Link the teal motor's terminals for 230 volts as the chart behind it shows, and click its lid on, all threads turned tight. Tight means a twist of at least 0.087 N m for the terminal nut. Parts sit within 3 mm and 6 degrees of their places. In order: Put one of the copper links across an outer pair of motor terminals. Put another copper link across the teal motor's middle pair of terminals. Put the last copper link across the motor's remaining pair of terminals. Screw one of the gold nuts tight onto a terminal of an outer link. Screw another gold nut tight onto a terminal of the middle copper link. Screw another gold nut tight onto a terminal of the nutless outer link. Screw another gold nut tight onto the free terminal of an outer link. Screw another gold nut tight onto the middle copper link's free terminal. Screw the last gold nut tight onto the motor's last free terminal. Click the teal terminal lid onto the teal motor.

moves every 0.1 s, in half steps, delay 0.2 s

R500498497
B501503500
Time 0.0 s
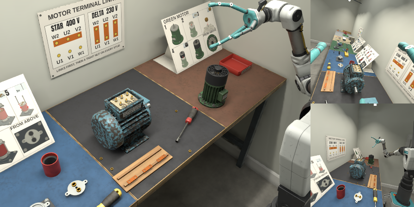C540 R567629515411510455457519588175t500404700i583548700m417548700e685693528

B502511500
B504521500
B505532500
B507542501
B509551501
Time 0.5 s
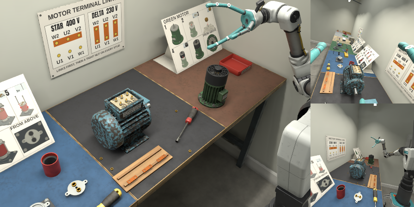C540 R562629512411510455457519588175t500404700i583548700m417548700e677693524

B511556500
B511561500
R500496497 B511564501
B512565501
B512565501
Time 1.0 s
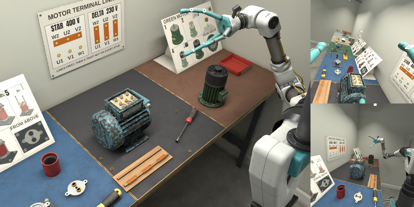C540 R533629493412510454457519588175t500404700i583548700m417548700e650693508

B512563501
B511560501
B510554501
B508547500
B507539500
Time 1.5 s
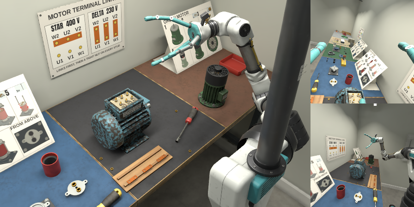C540 R503629475412510454456519588175t500404700i583548700m417548700e621693490

B506530500
B504520501
B501509501
hold
hold
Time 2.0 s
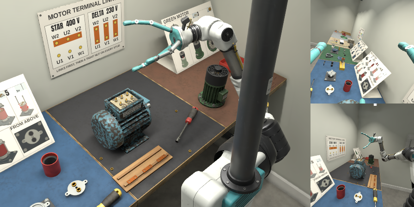C540 R491629468412510454456519588175t500404700i583548700m417548700e609694482

hold
hold
hold
hold
hold
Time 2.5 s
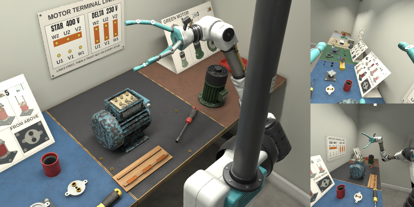C540 R492629468412510454456519588175t500404700i583548700m417548700e609694482

hold
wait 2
R500488494e508490497
R501472493e516470496
R504452493501500501500e521448493
R504438493e518434493
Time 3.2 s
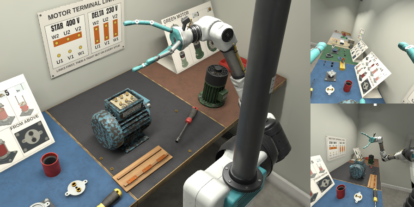C540 R492628468412510454456519588175t500404700i583548700m417548700e610691482

R500434494e514430494
R499440496e510436493
R497448497e508444491
R499450499e508446491
R499454499e508450491
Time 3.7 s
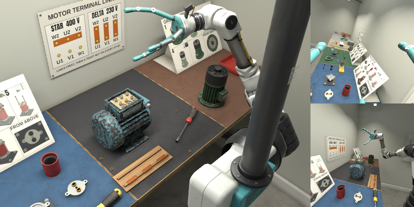C540 R492615467412510454456518588175t500404700i583548700m417548700e612677481

R497460500e510452490
R497472500e513460487
R496486499499500499500
hold
hold
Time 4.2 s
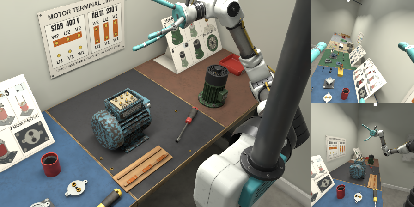C540 R492607468412510454456518588175t500404700i583548700m417548700e614667479

hold
hold
hold
hold
R499498499503502500500
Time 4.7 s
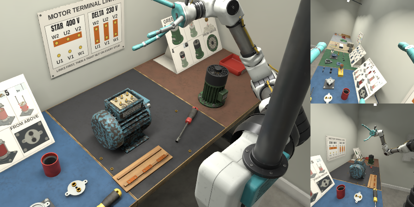C540 R492607468412510454456519588175t500404700i583548700m417548700e614667479

R494500503503504500500
R489502509504508501500
R482506516507510501500
R477508523510514501500
R472510528513518504500
R469512534516522504500e514498497
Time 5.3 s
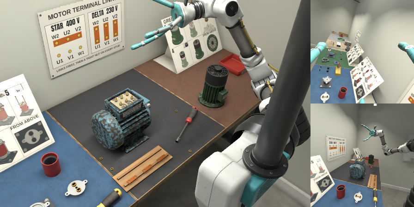C540 R489608471410511458460516590175t500404700i583548700m417548700e614666479

R468512538520524506500e517496497
R468510541524526507500e517494497
R468508541527526510500e516496496
R468506541531528511500e518498496
R469504537535526513500e518496496
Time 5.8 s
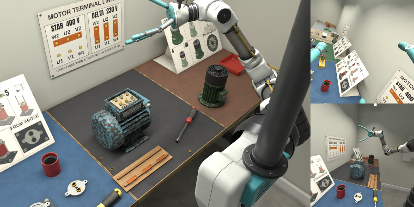C540 R482611481404512475475502597175t500404700i583548700m417548700e616665479

R473498530540526514500e518496496
R476492518545524517500e520496494
R479488504550520518500e523496494
R483484489554516520500e523494494
R486480472558512521500e525494494
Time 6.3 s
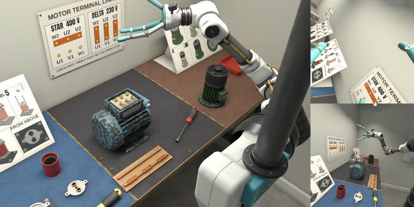C540 R476612490400505497495472596175t500404700i583548700m417548700e619664479

R489478449561506524500e527492493
R493466434567502527500e525490494
R500436429576500534500e516484499
R508392435591502542500e501476507
R517364435605502548500e490470513
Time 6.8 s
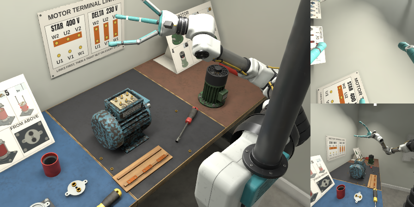C540 R473605482401487502510433574175t500404700i583548700m417548700e622663478

R525360424615504549500e484464516
R531372401623502552500e480462517
R534392375635502552500e476460518
R533420353644500553500e466458520
R531460341652498552500e463456520
